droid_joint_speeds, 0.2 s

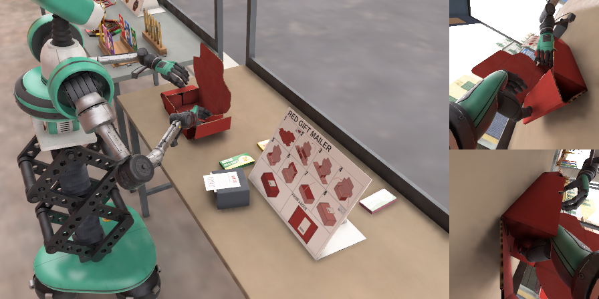R joints 21 44 -41 113 32 -31 -64, 525 -97 32, 85 -5 -53, 0 99 -10, 0, tips 17 40 124, 22 53 126, 3 50 125, -12 47 121, -27 48 108. L joints 13 47 -16 103 114 -42 -95, 512 154 93, 54 -45 -71, -8 81 -58, 42, tips 12 -19 124, 21 -76 125, 4 -76 125, -13 -76 121, -28 -79 109. Torso joints 241. Base. Camera -135 -1527 1111, 36 71 -61, 89 -46 0

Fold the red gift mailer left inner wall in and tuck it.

[0.01, 0.00, 0.00, -0.01, 0.00, 0.00, 0.00, 1.00, 0.000, 0.000, 0.000, 0.000, 0.000, 0.000, 0.000, 0.000, 0.000, 0.000, 0.000, 0.000, 0.000, 0.000, 0.000, 0.01, 0.00, 0.00, -0.01, 0.00, 0.00, 0.00, 0.54, 0.000, 0.000, 0.000, 0.000, 0.000, 0.000, 0.000, 0.000, 0.000, 0.000, 0.000, 0.000, 0.000, 0.000, 0.000, 0.000, 0.000, 0.000, 0.00]
